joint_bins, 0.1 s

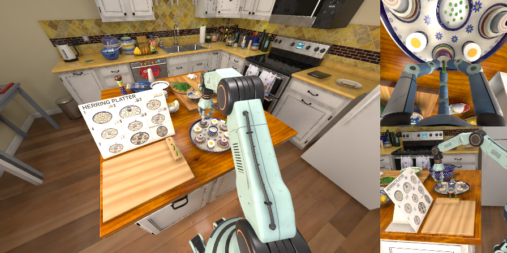R joints 20 40 65 3 67 -95, 572 -213 80, -1 0 -100, 28 96 0, 18, tips 0 -17 147, 14 8 146, -15 9 146. Torso joints 276. Base. Camera 45 172 616, 64 -33 -70, -47 -89 0

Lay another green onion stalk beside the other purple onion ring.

128 127 127 128 130 128 31 128 128 128 128 128 128 128 128 128 128 128 128 128
